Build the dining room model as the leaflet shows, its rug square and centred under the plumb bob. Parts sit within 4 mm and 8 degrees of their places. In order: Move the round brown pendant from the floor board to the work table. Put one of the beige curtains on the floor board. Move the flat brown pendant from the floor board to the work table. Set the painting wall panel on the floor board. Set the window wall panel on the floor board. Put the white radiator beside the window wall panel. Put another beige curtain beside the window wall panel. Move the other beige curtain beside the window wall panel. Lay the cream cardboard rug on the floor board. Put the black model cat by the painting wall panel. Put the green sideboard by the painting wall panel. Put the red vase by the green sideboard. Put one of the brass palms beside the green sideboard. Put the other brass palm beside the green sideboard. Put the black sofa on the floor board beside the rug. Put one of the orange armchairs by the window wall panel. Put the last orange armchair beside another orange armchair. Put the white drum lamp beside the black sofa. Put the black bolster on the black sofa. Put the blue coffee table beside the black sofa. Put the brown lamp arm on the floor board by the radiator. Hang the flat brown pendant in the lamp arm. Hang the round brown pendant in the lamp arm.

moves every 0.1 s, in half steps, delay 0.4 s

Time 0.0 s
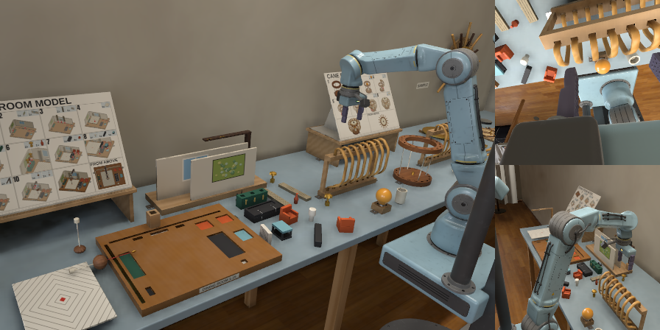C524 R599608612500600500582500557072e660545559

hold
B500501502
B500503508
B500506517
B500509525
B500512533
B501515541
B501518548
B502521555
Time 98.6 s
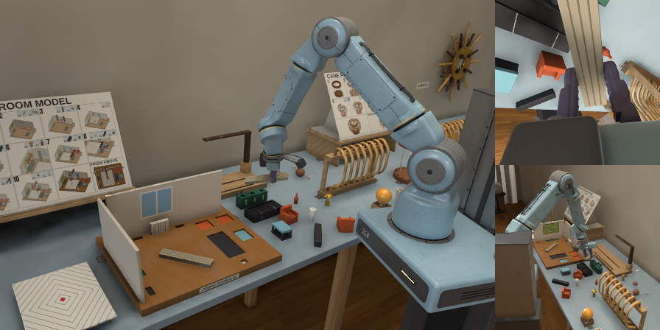C524 R532648558517591538489464593026e557528524

R444496445531432461500
R437496452535432462500
R429494456537432462500
R421494462541434465500
R414494464542434468500
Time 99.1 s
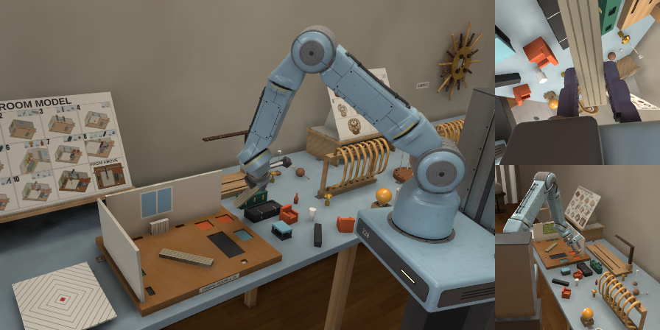C524 R519646542513570570423462552026e542534496

R403494469545434471500e477564409
R395492473549436474500
R385492473550438476500
R375492470549440480500
R387496475539454488500
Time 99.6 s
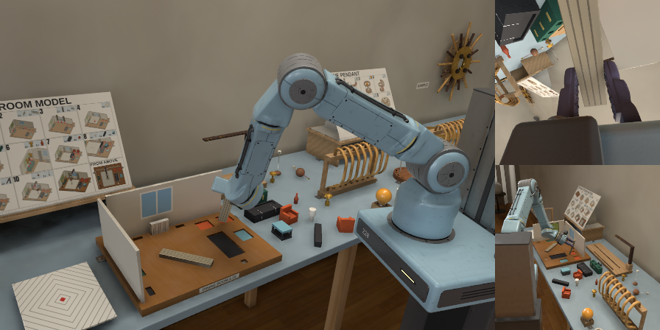C524 R498645533483541590402481490026e533549468

R407500485527468493500
R437510495513484497500
R466520503
R488516507500500500500
hold
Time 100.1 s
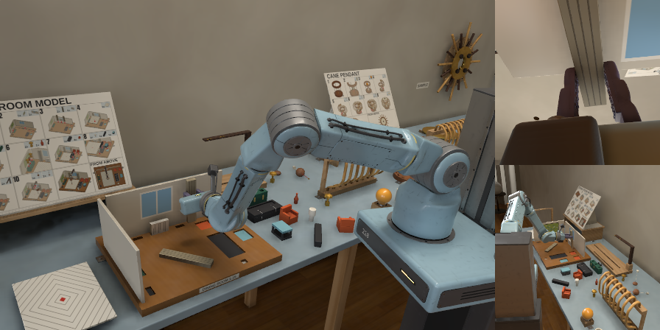C524 R467643525444511582418511444026e529569453

hold
hold
hold
R500506500
R500512500
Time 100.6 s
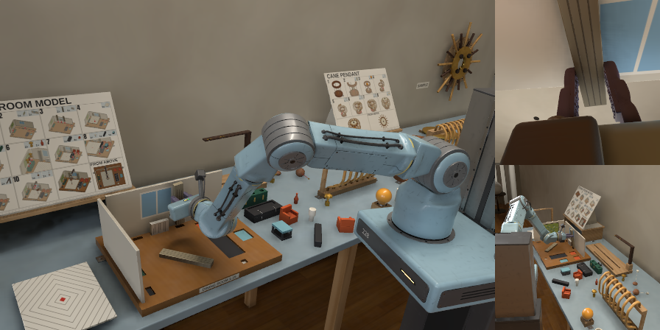C524 R464646526444510582419511443026e528573454

R501512502
R500508500
R500504494
R499504489498498499500
R499506498491498502500
R500506508484500504500
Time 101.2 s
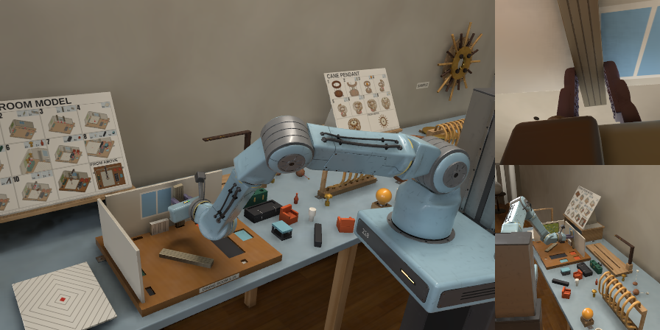C524 R464648526444510582418511443026e528575454

R502506515481500503500
R502508517481500503500
R501516513487500503500
R500520506
R499516502
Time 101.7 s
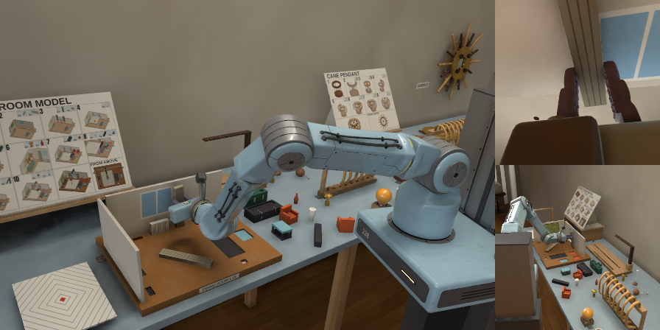C524 R464649527444517581418505442026e527572457

hold
hold
R500502500500500500510
hold
hold
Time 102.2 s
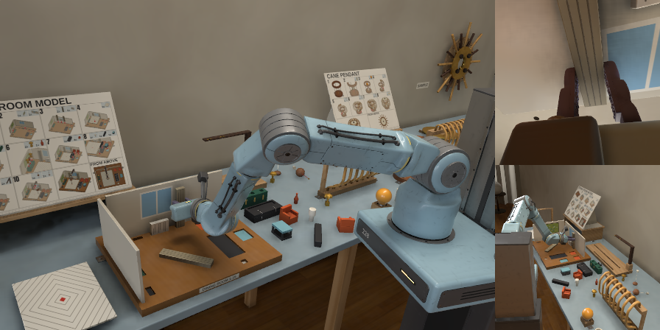C524 R465652529443521580418500442026e527573460

hold
hold
hold
R507498498
R512496493e503490497
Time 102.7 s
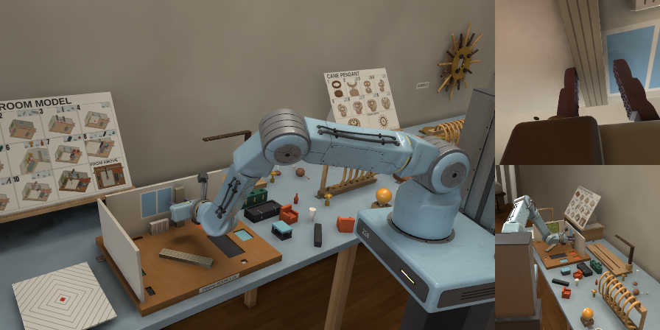C524 R465652529443521580418500442037e527573460

R514494481e505488489
R510494470e507486483
R505490468493494496500e508470492
R500490471482488489500
R495496465465482478500
R493506450453474468500
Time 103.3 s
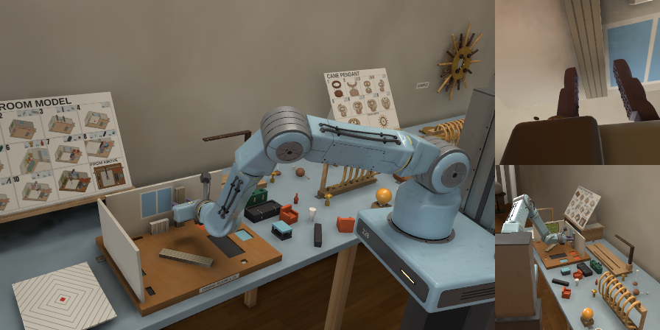C524 R467651525443521580419500442037e528571458

R494510445446470462500
R498512446443468458500e526420602
R500506454453472460500e522442595
R501502465465478468500e514468556
R499504466471480471500
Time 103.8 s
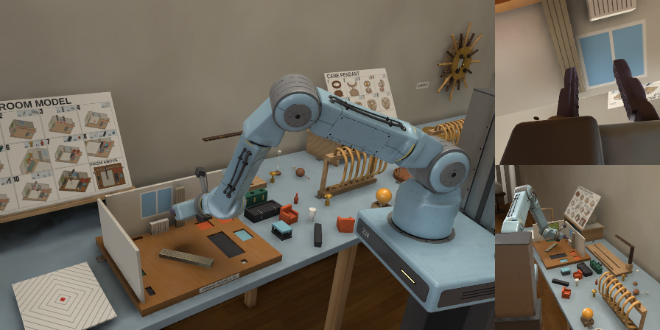C524 R466652512440562551432495426037e532551469

R500506471471482469500
R501504473475482470500
R500502469481482472500
R503502474483484472500
R505502474483484471500
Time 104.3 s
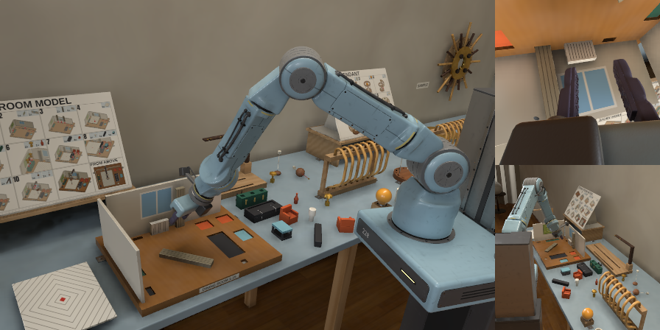C524 R467653504455587519444489418037e535543478

R505504472483482464500
R506508464484478458500
R507512460488474453500
R508522471492474452500
R509536482496476453500
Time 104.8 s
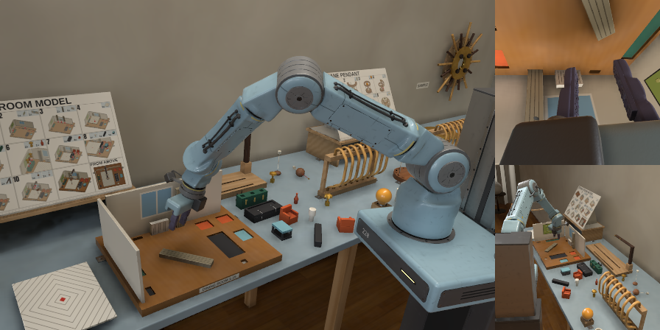C524 R467654496483599496456489411037e532549472

R512552493500482463500
R515558498501488475500
R511536499501494488500
hold
hold
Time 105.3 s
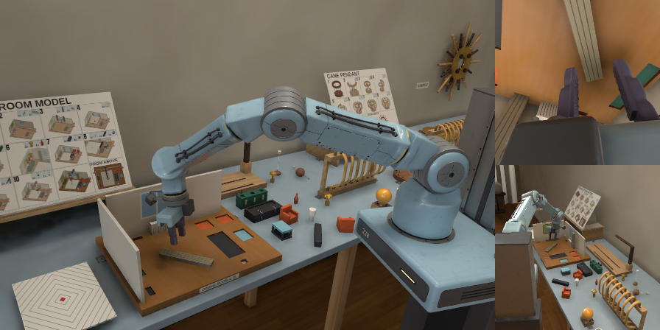C524 R469662490521597492472499404037e525569474

hold
R502516499
R507532498
R509534498
R507522498
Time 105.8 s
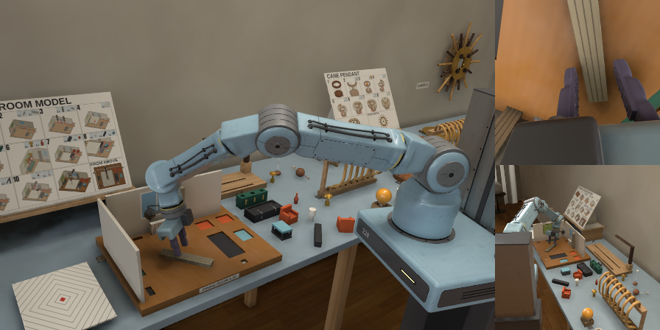C524 R470666490526596494475500403037e524575475

R503510497
R499504496
R499500496
hold
hold
